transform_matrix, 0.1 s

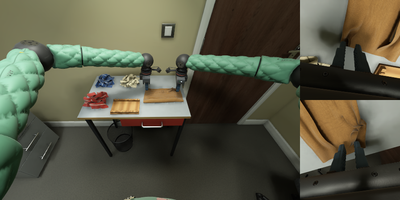R 804 -197 840, 0 0 -100, 99 -11 0, 19. L 824 21 836, 0 0 -100, -100 0 0, 19. Base. Head 0 46. Camera 147 -2 1418, 69 0 -73, 0 -100 0
right matrix: 0.108 0.994 -0.002 0.804 0.994 -0.108 0.004 -0.197 0.004 -0.002 -1.000 0.840; gripper: 0.019
left matrix: -0.003 -1.000 -0.002 0.824 -1.000 0.003 -0.001 0.021 0.001 0.002 -1.000 0.836; gripper: 0.019
base: 0.000 0.000 0.000
head: -0.001 0.800

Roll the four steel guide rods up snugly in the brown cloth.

right matrix: 0.223 0.975 -0.002 0.805 0.975 -0.223 0.002 -0.196 0.001 -0.002 -1.000 0.840
left matrix: -0.002 -1.000 -0.001 0.825 -1.000 0.002 -0.001 0.021 0.001 0.001 -1.000 0.835
